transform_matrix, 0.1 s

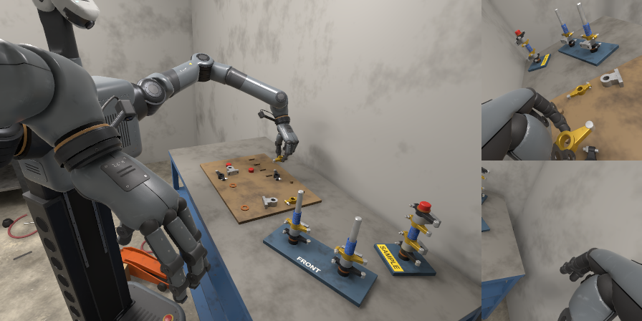R 548 -258 331, 0 0 -100, 100 0 0, 96, tips 17 -13 122, 29 106 123, 6 107 125, -18 107 121. L 476 541 118, -10 -10 -99, -86 51 3, 10, tips 16 -29 123, 25 -65 125, 6 -45 64, -13 -41 58. Base. Camera 743 -440 586, -38 81 -44, 90 44 3
right matrix: -0.001 1.000 -0.001 0.548 1.000 0.001 -0.001 -0.258 -0.001 -0.001 -1.000 0.331; gripper: 0.096; thumb: 0.017 -0.013 0.122; index: 0.029 0.106 0.123; middle: 0.006 0.107 0.125; ring: -0.018 0.107 0.121
left matrix: -0.502 -0.860 -0.095 0.476 -0.855 0.510 -0.095 0.541 0.130 0.033 -0.991 0.118; gripper: 0.010; thumb: 0.016 -0.029 0.123; index: 0.025 -0.065 0.125; middle: 0.006 -0.045 0.064; ring: -0.013 -0.041 0.058
base: 0.000 0.000 0.000

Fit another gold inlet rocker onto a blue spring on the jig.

right matrix: -0.001 1.000 0.000 0.548 1.000 0.001 0.000 -0.258 0.000 0.000 -1.000 0.331
left matrix: -0.289 -0.955 -0.070 0.514 -0.948 0.295 -0.115 0.491 0.131 0.034 -0.991 0.133; gripper: 0.000; thumb: 0.019 -0.043 0.120; index: 0.024 -0.051 0.120; middle: 0.006 -0.045 0.063
